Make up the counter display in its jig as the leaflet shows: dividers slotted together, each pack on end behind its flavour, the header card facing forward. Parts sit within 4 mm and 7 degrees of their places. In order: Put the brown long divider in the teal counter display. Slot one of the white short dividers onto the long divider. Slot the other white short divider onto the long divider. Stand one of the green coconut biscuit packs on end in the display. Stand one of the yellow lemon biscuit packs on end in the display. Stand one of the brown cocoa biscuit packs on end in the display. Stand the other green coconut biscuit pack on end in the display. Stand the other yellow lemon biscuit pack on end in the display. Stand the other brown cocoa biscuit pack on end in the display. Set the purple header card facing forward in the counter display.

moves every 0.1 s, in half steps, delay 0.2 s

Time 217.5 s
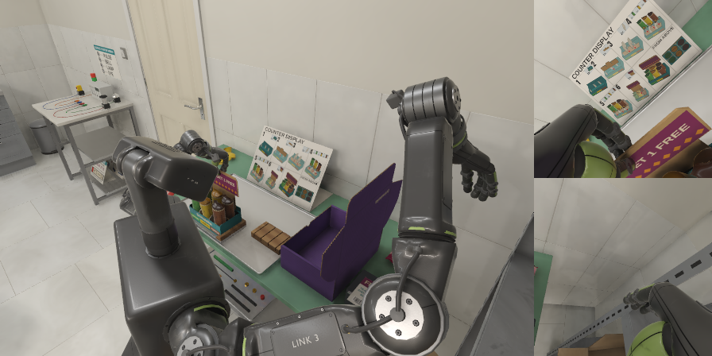C533 R582592372501600499596500528096t515488623i521606624m504606625r488607622l472605602e541592308 L447670524492598517432507427000t515460624i523446625m506446625r490457556l478459551e380668470

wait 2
Lt501492498i499504498m500503499
L500494497t500497499i500501499m500501499
L500488497t500501500i500499500m500499500
L498478497t500503500i500497500m500497500
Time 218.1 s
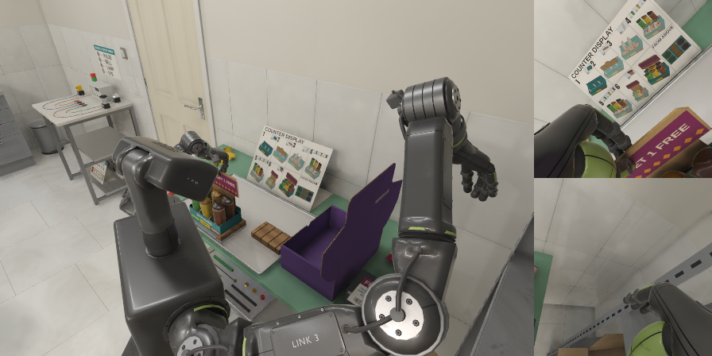C533 R582592372501600499596499528096t515488623i521606624m504606625r488607622l472605602e541592308 L447670525492598517432507427000t515460624i523446625m506446625r490457556l478459551e380668470

L496462495t500505500i500495500m500495500e501478514
L493448495t500517500i500484500m500484500r500502504l500500503
L480440490505500503500t500527500i500478501m500477500r500501504l500501503
L464440483510502510500t500527500i500474500m500474500r500502507l501502506
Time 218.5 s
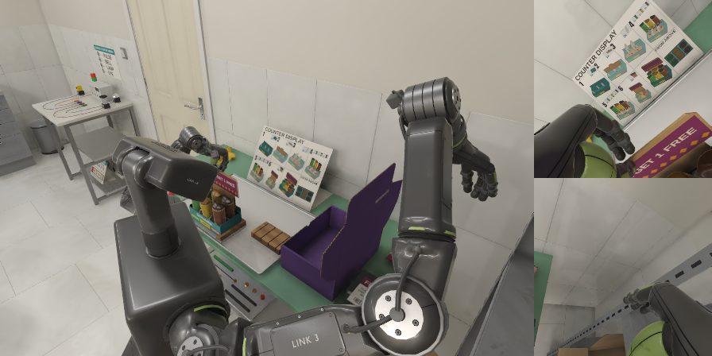C533 R582592372501600499596500528096t515488623i521606624m504606625r488607622l472605602e541592308 L447663524492598517432507427013t515467624i523439625m506439625r490458557l478459551e380664473

L441458477518502516500i500482500l500501504
L427478476522502521500r500500503l500500503
L424508478516500520500r500500502l500500502
L431534483508500517500r500500502
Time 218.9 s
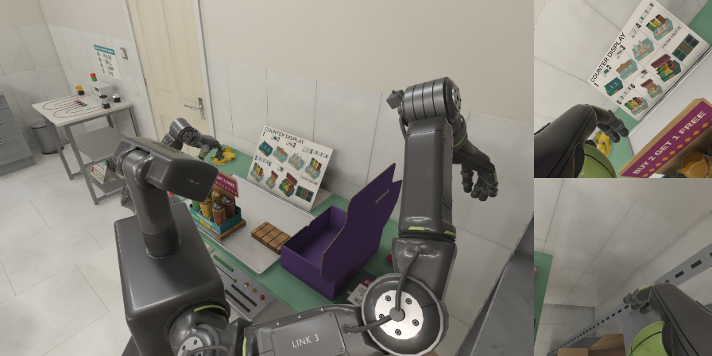C533 R582592372501600499596500528096t515488623i521606624m504606625r488607622l472605602e541592308 L435654521482594529430509429065t515493625i523414626m506414625r490459563l478460557e379665471

L439560490499498511500e473548440
L449576494491496505500r500500502l501500501e476546437
L462576494487496500500
L473566495489498499500
